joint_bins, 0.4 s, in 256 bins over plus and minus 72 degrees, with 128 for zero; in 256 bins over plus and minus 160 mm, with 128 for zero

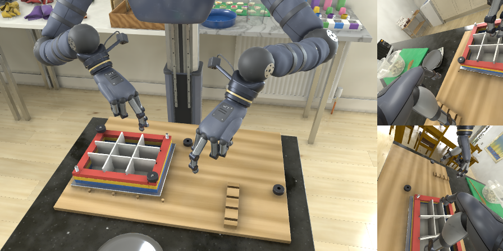R joints 29 30 -40 119 49 -79 -4, 446 -58 146, 0 0 -100, 52 85 0, 96, tips 15 -12 123, 24 105 125, 6 106 125, -10 41 66, -21 39 59. L joints 40 42 -43 101 57 -66 0, 560 175 145, 0 0 -100, -77 64 0, 96, tips 15 12 123, 24 -101 126, 6 -106 125, -9 -40 66, -21 -39 60. Torso joints 873. Base. Camera 1074 203 635, -77 -12 -62, -14 99 -2

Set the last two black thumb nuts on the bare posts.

122 115 118 130 99 125 151 188 128 142 129 128 114 128 128 115 129 128 128 128 128 128 128 125 135 130 120 148 133 98 187 128 113 129 128 141 129 128 142 128 128 128 128 128 128 128 128 128 128 128
